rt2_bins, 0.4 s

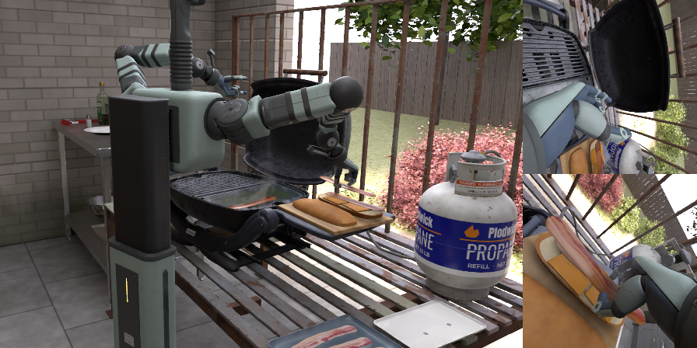R 465 -333 350, 0 0 -100, 96 -29 0, 18, tips 14 18 90, 14 59 91, 5 37 54, -9 35 48. L 466 116 658, 68 -73 1, -48 -43 77, 39, tips 12 -4 104, 13 -74 105, 6 -37 62, -8 -34 55. Base. Camera -932 -1113 772, 75 61 -24, 64 -77 2

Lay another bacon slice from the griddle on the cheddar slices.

0 128 128 99 128 129 132 245 128 128 128 128 128 128 128 128 128 128 128 128 128 128 128 128 128 128 131 128 128 128 128 128 128 128 128 128 128 128 128 128 128 128
